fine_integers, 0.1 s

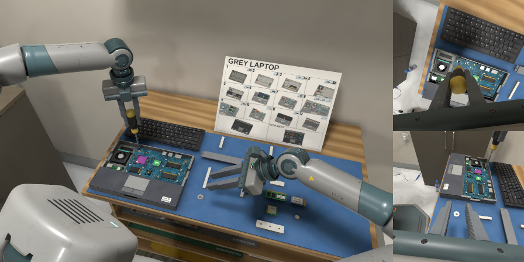R 467 -183 940, 15 78 -61, 98 -19 -1, 32. L 649 101 998, 0 0 -100, 28 -96 0, 29. Base. Camera -56 -180 1696, 69 6 -72, 8 -100 0
46730,-18310,93978,-18589,-15243,-9044,3191,64888,10069,99775,31066,4446,44,2859,0,0,0

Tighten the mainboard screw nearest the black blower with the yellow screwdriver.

46737,-18318,93986,-18586,-15239,-9045,3191,64925,10235,99587,30898,-5520,14,1957,-2,8,2
